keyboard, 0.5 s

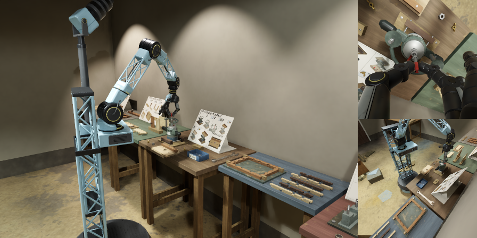R -66 465 2144, -7 100 3, -92 -7 39, 4, tips 0 -17 175, 30 99 175, 0 11 178, -30 100 175. Base. Camera 1564, 0 23 97, 100 1 0

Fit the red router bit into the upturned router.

> d1 f15 x4
